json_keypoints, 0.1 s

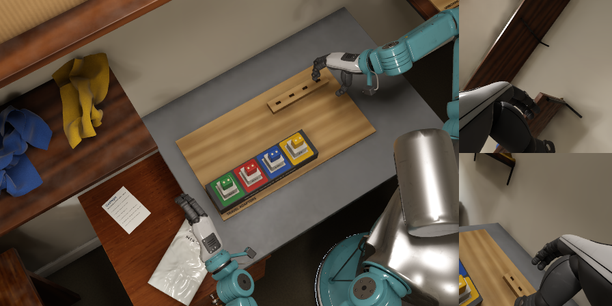R 456 -200 1106, 13 24 -96, 99 -9 12, 60, tips 15 9 124, 21 84 125, 4 85 126. L 565 302 1143, 89 -25 -37, -32 23 -92, 51, tips 15 -14 124, 21 -80 126, 4 -79 125. Base. Camera 214 528 2421, 25 -29 -92, -83 -56 -4
{"right": {"points": [440.0, -228.4, 1221.6, 416.7, -196.2, 1101.6, 495.7, -203.6, 1110.8], "thumb": [14.9, 9.4, 124.3], "index": [20.8, 83.9, 125.3], "middle": [4.2, 84.6, 125.5]}, "left": {"points": [457.6, 332.6, 1187.9, 553.4, 310.2, 1110.6, 575.9, 294.0, 1175.5], "thumb": [14.6, -13.9, 124.4], "index": [21.4, -79.6, 125.7], "middle": [4.1, -79.3, 125.5]}, "base": [0.0, 0.0, 0.000]}

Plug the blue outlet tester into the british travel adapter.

{"done": true}
